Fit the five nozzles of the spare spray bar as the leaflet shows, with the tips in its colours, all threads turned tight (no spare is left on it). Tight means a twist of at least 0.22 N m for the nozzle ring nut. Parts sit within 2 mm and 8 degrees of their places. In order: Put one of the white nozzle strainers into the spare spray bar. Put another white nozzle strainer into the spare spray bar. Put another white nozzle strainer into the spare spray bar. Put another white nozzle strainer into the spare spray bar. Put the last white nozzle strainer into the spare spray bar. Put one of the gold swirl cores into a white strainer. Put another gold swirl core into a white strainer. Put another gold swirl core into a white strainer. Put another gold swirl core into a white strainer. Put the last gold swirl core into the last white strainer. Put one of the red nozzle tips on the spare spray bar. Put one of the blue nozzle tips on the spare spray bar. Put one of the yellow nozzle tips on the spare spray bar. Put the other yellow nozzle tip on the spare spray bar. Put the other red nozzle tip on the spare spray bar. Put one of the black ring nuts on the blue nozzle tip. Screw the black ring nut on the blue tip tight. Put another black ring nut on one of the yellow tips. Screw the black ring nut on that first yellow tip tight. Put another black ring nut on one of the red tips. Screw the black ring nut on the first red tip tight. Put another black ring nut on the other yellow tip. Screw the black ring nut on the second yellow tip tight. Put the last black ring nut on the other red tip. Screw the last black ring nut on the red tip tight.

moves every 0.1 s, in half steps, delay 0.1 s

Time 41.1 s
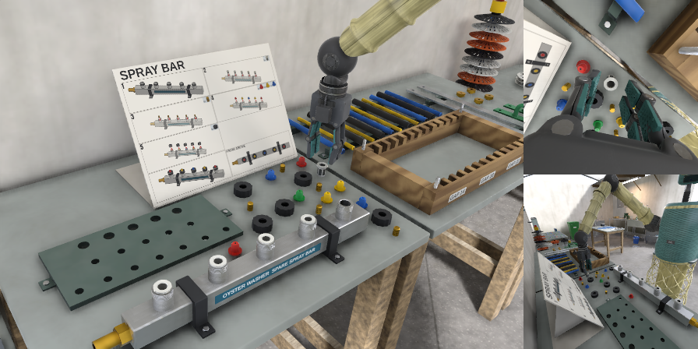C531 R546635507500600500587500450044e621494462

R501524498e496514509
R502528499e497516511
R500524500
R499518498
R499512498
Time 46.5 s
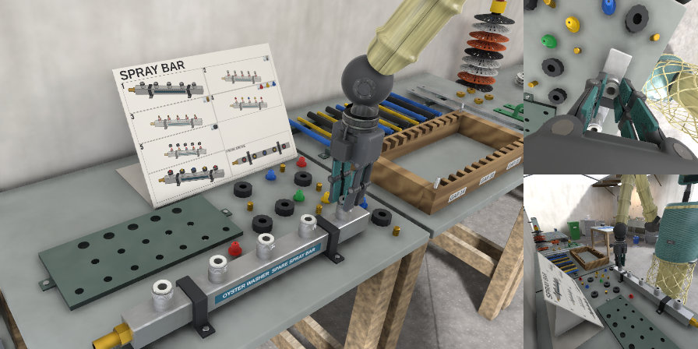C531 R549625445500600500567500426023e610466423

hold
hold
hold
R499496498
R502486499500498500500
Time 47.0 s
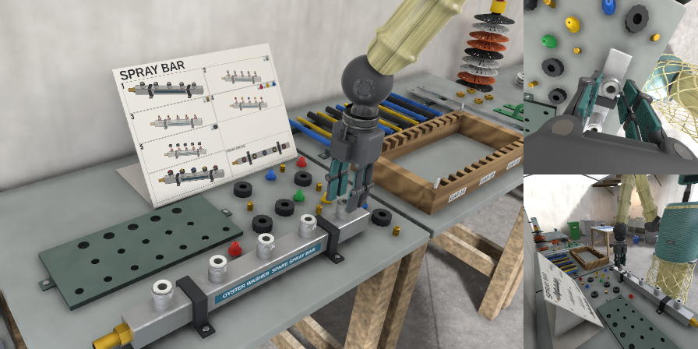C531 R549625445500600500567500426037e610466423

R508476500500492500500
R526476503500480500500
R543484507500466500493
R557496511500452500500
R563508511500442500500e570504549
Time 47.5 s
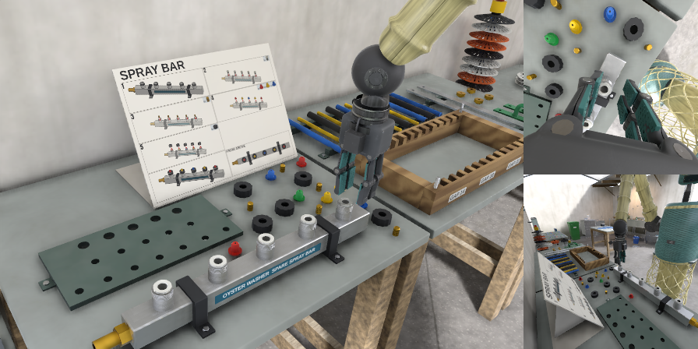C531 R556620446500600500580500440030e622463426

R561516512500440500500
R559522510500438500500
R557530509499438498500
R552536508499438498500e541526551
R548544507500442500500e529530550
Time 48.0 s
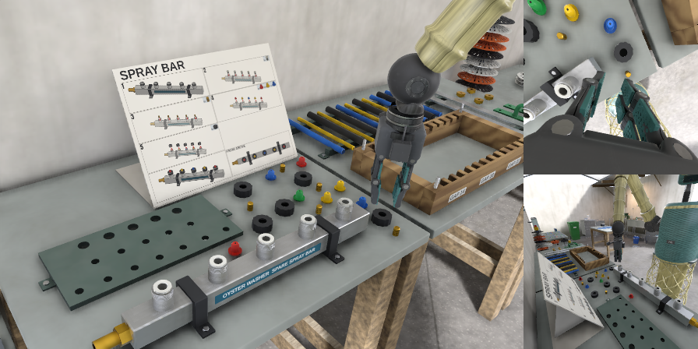C531 R572626449500600500600500494030e637468440

R541550507500450500500e509528541
R526544503500468500500e489522526
R508532500500486500500e481514514
R501514498e485506504
Re494502500
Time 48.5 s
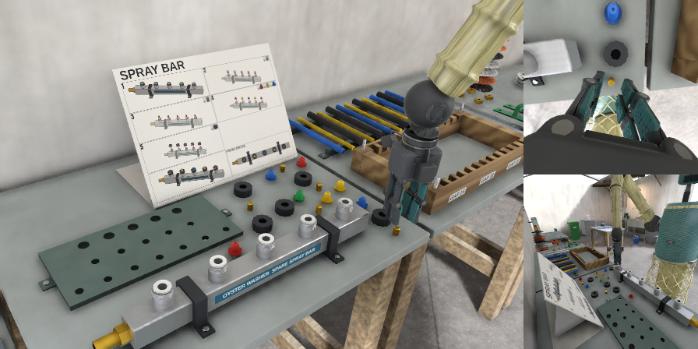C531 R580637451500600499597501526030e636474447

R500498500502500499500
R500500500
hold
hold
hold
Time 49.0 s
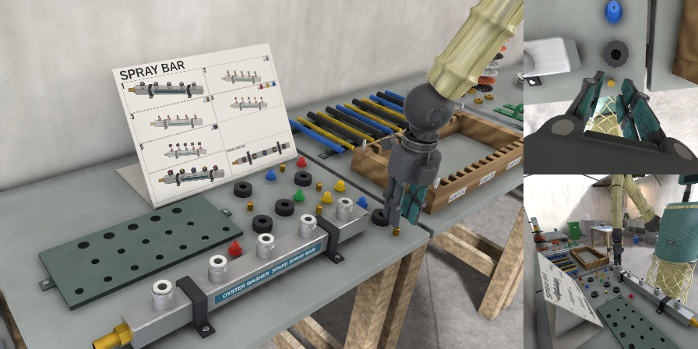C531 R580637450500600500597500526030e635473446

hold
hold
hold
R500512500
R500524500
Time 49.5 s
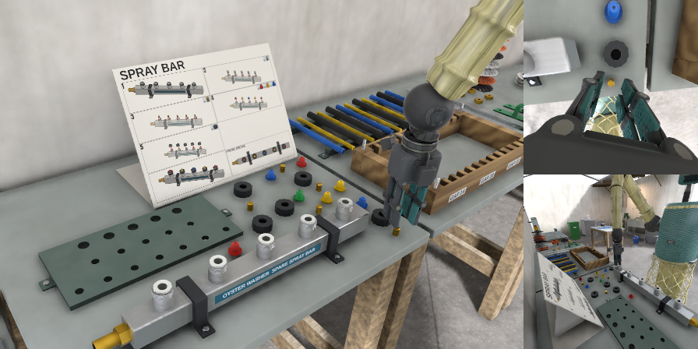C531 R580638451500600500597500526030e634474446

R500528500
R500526500
R502520499e484512511
R500512500500500500470e494510508
Re496504501
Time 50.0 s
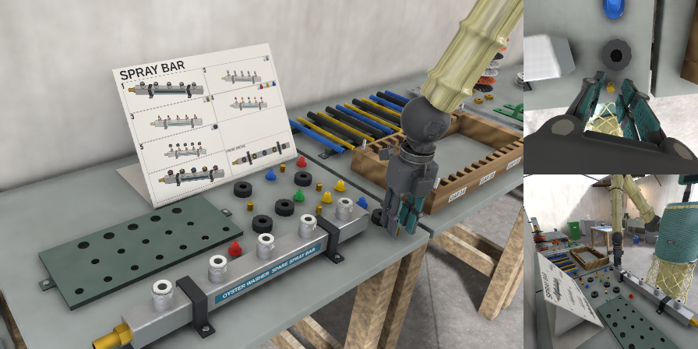C531 R580644451500600500597500526030e628477448

hold
hold
hold
hold
R500498500
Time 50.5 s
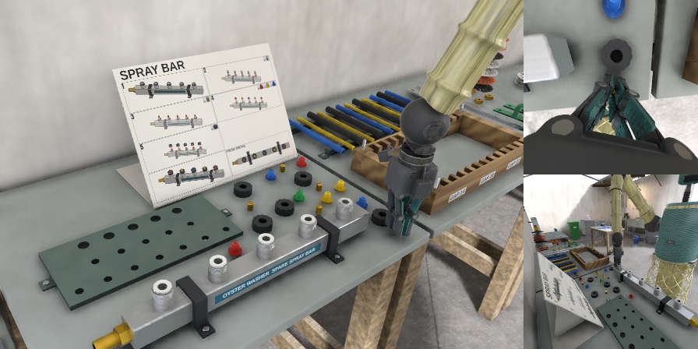C531 R580645451500600500597500526006e627477448

R499482498
R496464499500506500500
R479444500500526500500
R458432499500546500500
R446432499500558500500e506468463
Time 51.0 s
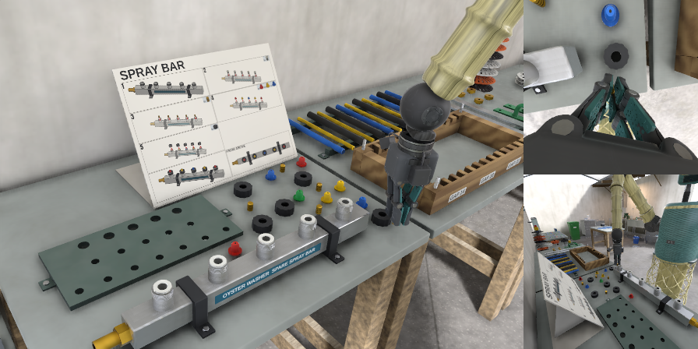C531 R575633451500600500600500508006e633471443

R442436500500562500500e495472460
R438442501500560500500e482474457
R440450500498554501500
R450466500500534500500
R466482499500514500500
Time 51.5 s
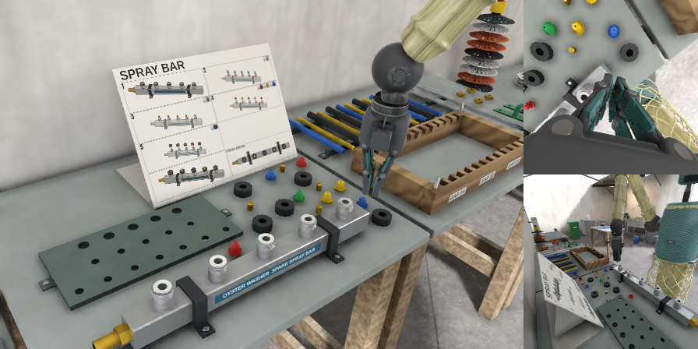C531 R560619451500600500592500460006e629465432

R482494501
hold
R502500499500500500500
hold
hold
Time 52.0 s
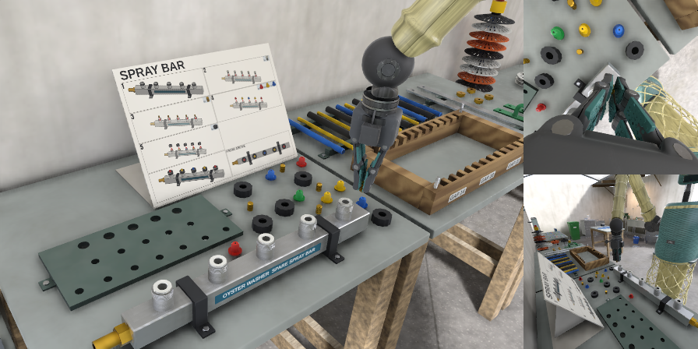C531 R558618451500600500591500458006e628465432

hold
hold
R500500500
R500500500
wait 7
R484500488
R467502478
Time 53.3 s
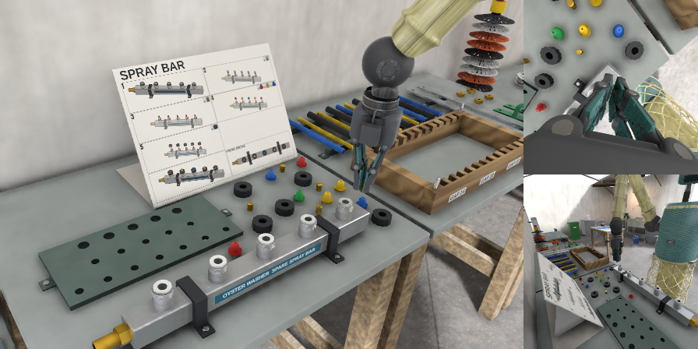C531 R558619451500600500591500458006e627465432

R462504475
R466506476
R479506483e481506497
R487508491501504502500e488506501
R495510497501524502500
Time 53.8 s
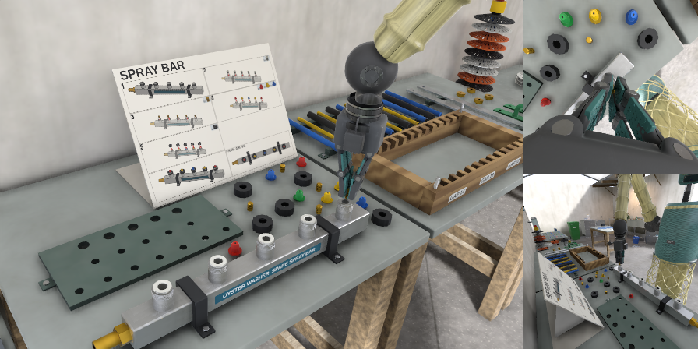C531 R550620445500600500591500458006e619466429

R498512499500544500500
R499510498500554500500
R499508498500554500500
R500508500500548500500
R500510500500542500500e476502480
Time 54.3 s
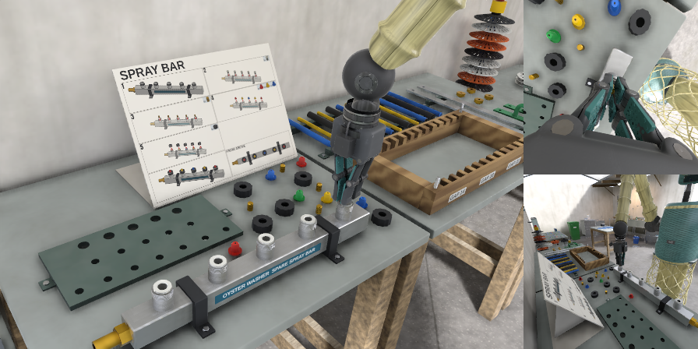C531 R549623445500600500565500424006e610465421

R500508500500524500500
hold
hold
R500500500500500500500
R499500498500500500513
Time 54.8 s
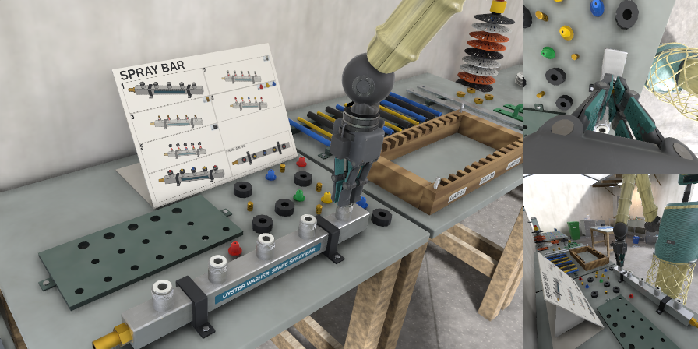C531 R549624445500600500553500415006e609465420

hold
hold
hold
R499496502
R496486507500498500500
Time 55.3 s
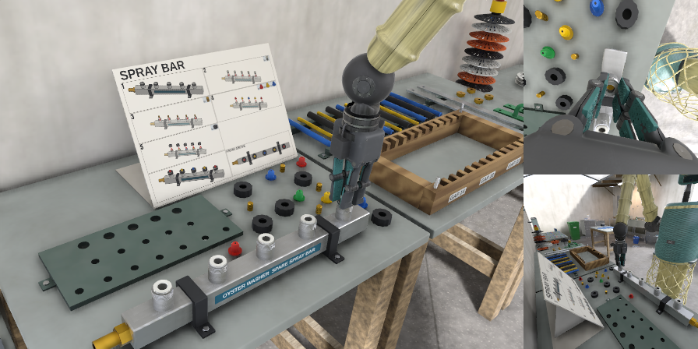C531 R549624445500600500554500416019e609465420

R494478516500494500506
R486482539500486500500
R477494565500476500509
R471518575500468500500e504540572
R472540570500464500500e494550576
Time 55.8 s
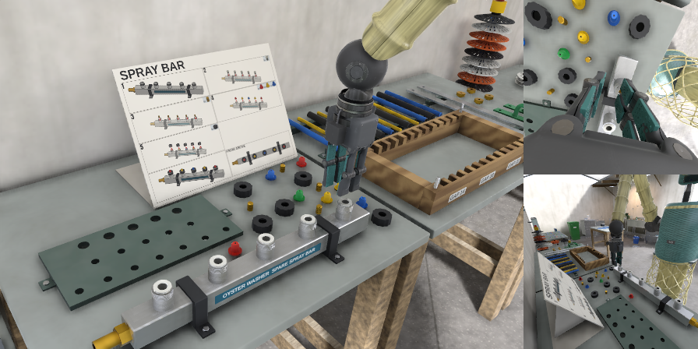C531 R545621456500600500565500424030e612469430

R480556553500466500500e482556568
R485564535502470499500e475552553
R492556517502480501500e476540534
R497540505
R500518500501498502500
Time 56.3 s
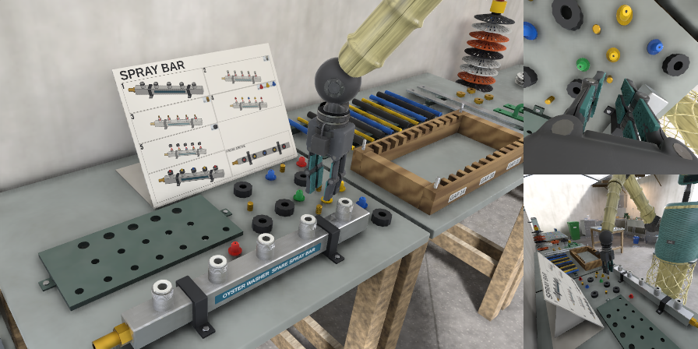C531 R541636467500600500582500442030e607482443

hold
hold
hold
hold
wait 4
R500514500
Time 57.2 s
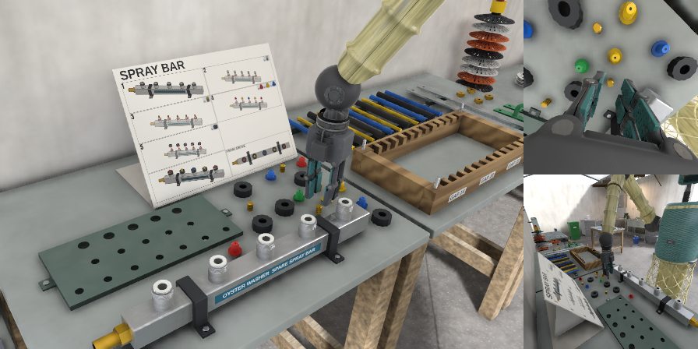C531 R541637467500600500582500443030e607482443

R498526501
R498530501
R500528500
R502520499
R500512500500500500470
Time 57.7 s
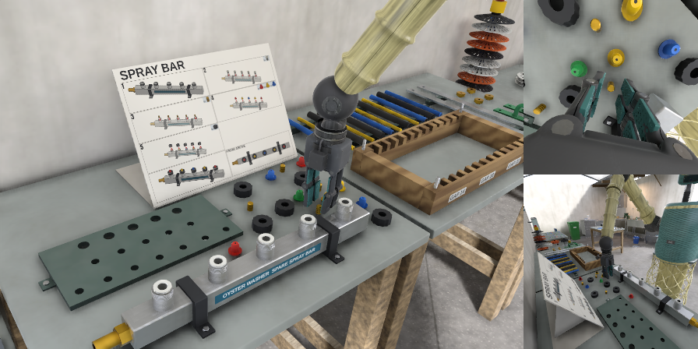C531 R541644467500600500582500443030e602486444

hold
R500502500
hold
R499496498
R499482498
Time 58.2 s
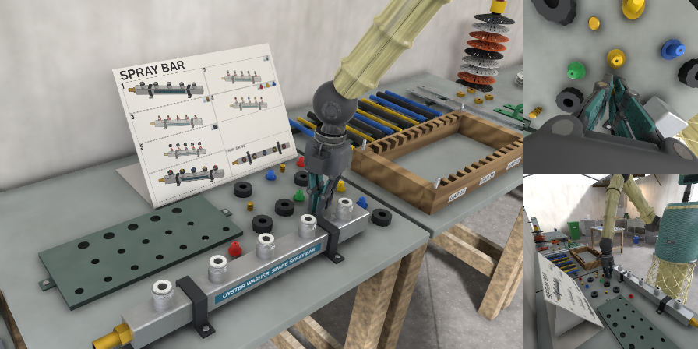C531 R541645467500600500582500443006e602486444

R499464496502496499500
R496450485500484500500e530472489
R491442469500470500500e538472494
R488444456499454498500e538474495
R483446447499440498500e537478498
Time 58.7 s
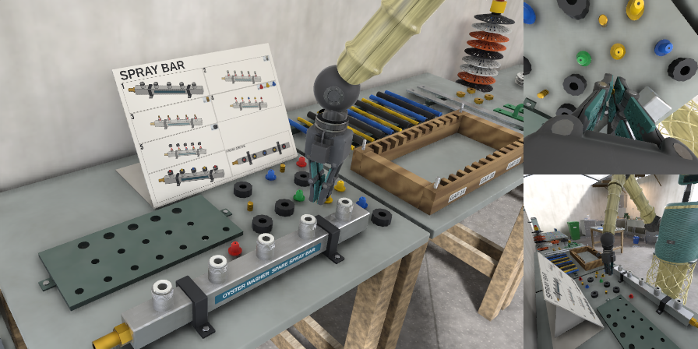C531 R540633462500600500590500457006e610479442

R481452441500434500500e536484502
R483456438498434501500
R482460436498438501500
R480464437498446501500
R483476447500466500500
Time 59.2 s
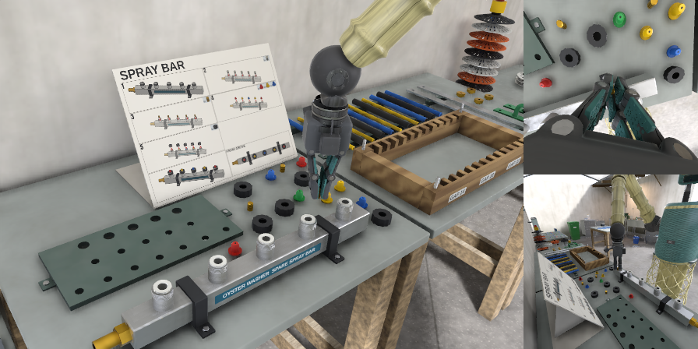C531 R535621446500600500599500515006e617475441

R490488463500486500500e499498496
R495496483e501502504
R499500496498498501500e502504506
hold
hold
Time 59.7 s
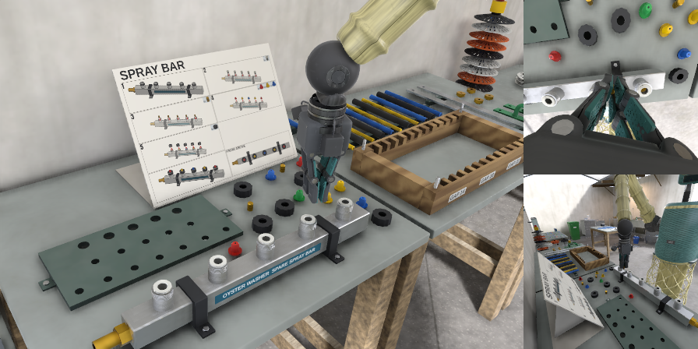C531 R533619440500600500596500526006e617475441

hold
hold
hold
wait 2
R495500481
R489500461
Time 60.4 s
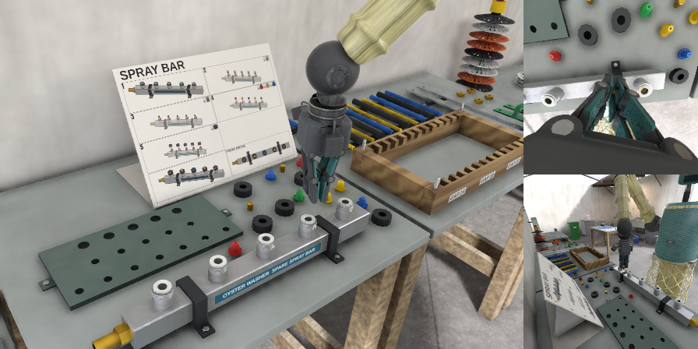C531 R533619439500600500597500526006e616475440

R486502456
R487506462
R492508473
R496508487500504500500
R498510494500524500500e484498488
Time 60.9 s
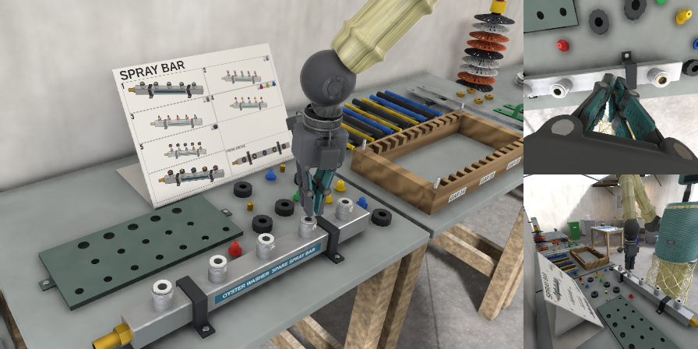C531 R530620430500600500597500526006e610473434

R499510496500544500500e478494475
R498510499500552500500e475490463
R500508500500554500500e474488460
R500508500500550500500e475490463
R500510500500542500500e477494469
